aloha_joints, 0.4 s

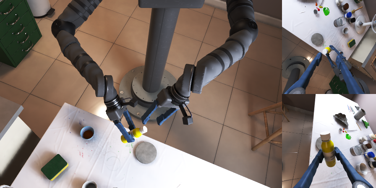R joints 49 47 -56 92 -131 55 -56, 675 -208 868, 55 43 -71, 83 -33 45, 36. L joints 85 0 -75 54 -121 89 -148, 668 -134 1016, 14 -41 -90, 8 -90 43, 51. Camera 1005 -249 1837, -48 8 -88, 6 100 6
[1.486, -0.004, -1.302, 0.935, -2.112, 1.554, -2.589, 0.42, 0.847, 0.818, -0.986, 1.610, -2.281, 0.962, -0.970, 0.29]

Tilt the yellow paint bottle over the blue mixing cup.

[1.480, -0.130, -1.322, 0.720, -2.078, 1.552, -2.695, 0.42, 0.660, 0.815, -0.793, 1.573, -1.938, 0.687, -1.017, 0.21]
